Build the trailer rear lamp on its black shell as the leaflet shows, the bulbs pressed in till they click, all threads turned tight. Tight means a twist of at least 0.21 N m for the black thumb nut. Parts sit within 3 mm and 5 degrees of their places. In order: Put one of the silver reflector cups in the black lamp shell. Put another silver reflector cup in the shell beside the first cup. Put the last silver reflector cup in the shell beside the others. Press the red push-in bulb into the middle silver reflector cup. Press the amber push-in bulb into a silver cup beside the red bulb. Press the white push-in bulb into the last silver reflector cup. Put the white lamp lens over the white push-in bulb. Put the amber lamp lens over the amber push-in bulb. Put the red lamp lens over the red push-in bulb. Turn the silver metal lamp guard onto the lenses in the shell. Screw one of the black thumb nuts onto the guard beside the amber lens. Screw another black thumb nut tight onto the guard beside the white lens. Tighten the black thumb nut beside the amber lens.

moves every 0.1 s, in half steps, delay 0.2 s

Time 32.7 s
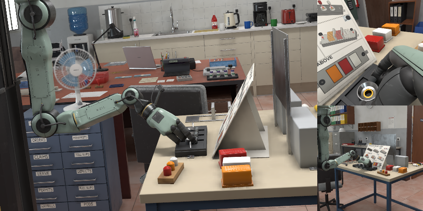C512 R517631714566573518527500404027t520525648i519588650m508554575r486552568e384609736

R500476500t500496500i500505500m500500507r500497508
R500468500t500501500i500500499m499500507r500499506
R500468500i500498500m499499506r500500504
R502480501m500499505r500500503
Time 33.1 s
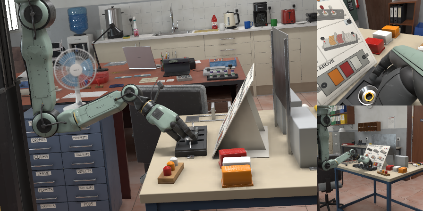C512 R517626714566573518527500404040t520516649i519596650m508553584r487548577e385609736

hold
R500500500
Rm500500501
R498500496t500501500i500499500
R500498479t500505500i500495500
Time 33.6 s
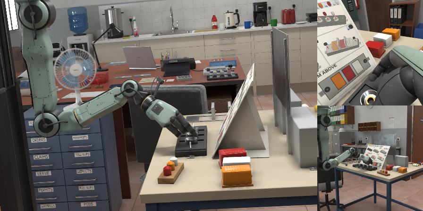C512 R517624715566573518527500404037t520517649i519594650m508552589r487548579e386609736

R499496457
R497494435t500504500i500496500
R494492420t499504500i500496500
R495490410i500496500
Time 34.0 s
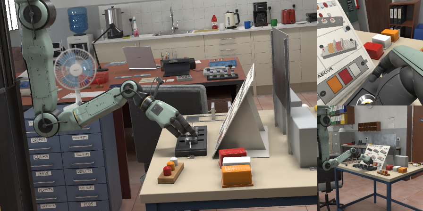C512 R517623708566573518527500404031t520521649i520590650m508552590r487548580e387609736

R494490401500500497500t500504500i500496500
R490492400501502496500t500502500i500498500
R484492401501502496500t501508499i501493499m500500498r500500498
R477490400t500502500i500499500m499500500r500500501
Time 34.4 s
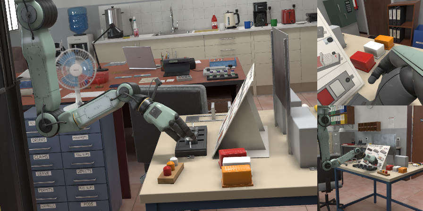C512 R515621687566572519528501404025t519525649i520586650m508552590r487548580e391610735

R470492402500502497500t500505499i500496499m500500499r500500499
R465492405501502496500t499498500i499503500m500500501r500500501
R459492409
R454492412500502497500i500502501
